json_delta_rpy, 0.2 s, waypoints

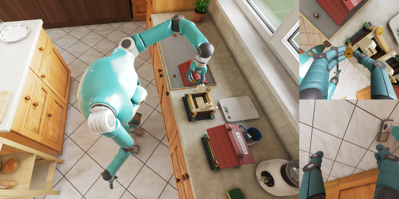R 3 -436 414, 1 0 -100, 0 100 0, 126, tips 0 -75 146, 12 74 147, -12 74 147. L 460 136 1093, -1 0 -100, 91 -42 -1, 17, tips 0 19 145, 12 -16 147, -12 -16 147. Base. Camera 307 -484 1866, -9 49 -86, 98 18 0

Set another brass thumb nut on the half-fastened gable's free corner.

{"right": {"position": {"x": -0.6, "y": 0.1, "z": -0.1}, "index": {"index_x": 0.0, "index_y": -0.1, "index_z": 0.0}, "middle": {"middle_x": 0.0, "middle_y": -0.1, "middle_z": 0.0}}, "left": {"position": {"x": -5.6, "y": -36.3, "z": -22.0}, "rotation": {"roll": -0.5, "pitch": 0.2, "yaw": 1.5}, "grip": 0.01, "thumb": {"thumb_x": 0.0, "thumb_y": -7.6, "thumb_z": -2.4}, "index": {"index_x": 0.0, "index_y": 5.8, "index_z": -2.0}, "middle": {"middle_x": 0.0, "middle_y": 5.9, "middle_z": -2.0}}, "base": {"forward": -0.2, "left": 0.0, "turn_left": 0.0}}
